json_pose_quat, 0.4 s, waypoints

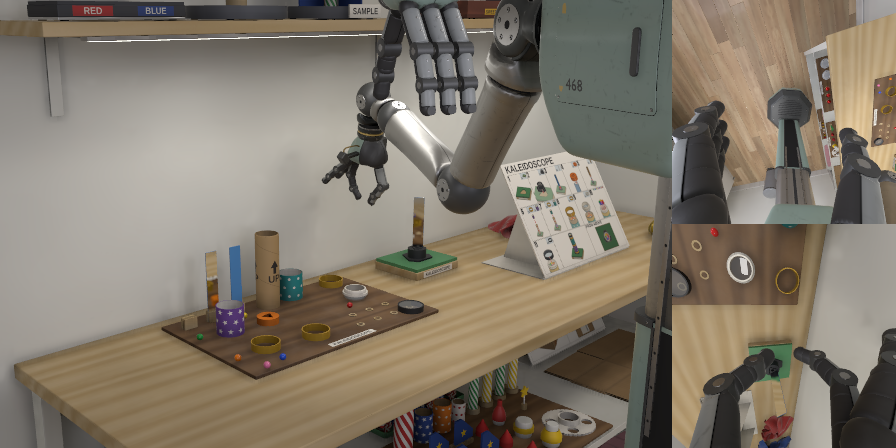R 106 -802 223, -3 -23 -97, 45 -87 19, 21, tips 0 -20 145, 23 102 129, 0 19 147, -23 102 129. L 476 100 552, 0 0 -100, 0 -100 0, 126, tips 0 76 145, 23 -74 147, 0 -74 147, -23 -74 147. Base. Camera 894 872 634, -38 -89 -25, -92 39 0
{"right": {"position": [0.106, -0.802, 0.223], "rotation": [0.110, 0.966, 0.229, -0.041], "gripper": 0.021, "thumb": [0.000, -0.020, 0.145], "index": [0.023, 0.102, 0.129], "middle": [0.000, 0.019, 0.147], "ring": [-0.023, 0.102, 0.129]}, "left": {"position": [0.476, 0.100, 0.552], "rotation": [0.001, -1.000, 0.000, 0.001], "gripper": 0.126, "thumb": [0.000, 0.076, 0.145], "index": [0.023, -0.074, 0.147], "middle": [0.000, -0.074, 0.147], "ring": [-0.023, -0.074, 0.147]}, "base": [0.000, 0.000, 0.000]}

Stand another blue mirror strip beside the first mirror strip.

{"right": {"position": [0.188, -0.767, 0.224], "rotation": [0.130, 0.875, 0.460, -0.074], "ring": [-0.023, 0.102, 0.130]}, "left": {"position": [0.476, 0.099, 0.552]}}
